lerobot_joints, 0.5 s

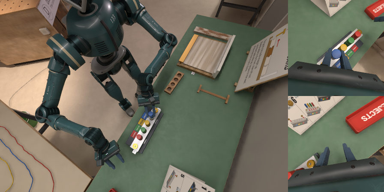R joints 28 62 -31 100 -140 64 42, 549 -430 933, 61 -16 -77, -25 -97 1, 43. L joints 64 6 -76 89 -139 68 38, 513 -131 959, 47 -42 -78, -66 -75 1, 25. Torso joints 436. Base. Camera 695 -250 1663, -37 23 -90, 73 68 -13
{"right_j1.pos": 27.7, "right_j2.pos": 61.5, "right_j3.pos": -30.7, "right_j4.pos": 99.8, "right_j5.pos": -140.3, "right_j6.pos": 63.6, "right_j7.pos": 42.3, "right_grip.pos": 39, "left_j1.pos": 64.0, "left_j2.pos": 6.1, "left_j3.pos": -75.7, "left_j4.pos": 88.6, "left_j5.pos": -139.2, "left_j6.pos": 67.7, "left_j7.pos": 38.3, "left_grip.pos": 23, "t1.pos": 436.0, "forward.pos": 0.0, "left.pos": 0.0, "turn_left.pos": 0.0}

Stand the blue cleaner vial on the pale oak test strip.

{"right_j1.pos": 27.7, "right_j2.pos": 61.5, "right_j3.pos": -30.7, "right_j4.pos": 99.8, "right_j5.pos": -140.3, "right_j6.pos": 63.6, "right_j7.pos": 42.3, "right_grip.pos": 39, "left_j1.pos": 62.7, "left_j2.pos": 6.4, "left_j3.pos": -76.6, "left_j4.pos": 88.6, "left_j5.pos": -141.0, "left_j6.pos": 66.3, "left_j7.pos": 38.8, "left_grip.pos": 14, "t1.pos": 436.0, "forward.pos": 0.2, "left.pos": 0.1, "turn_left.pos": 0.0}
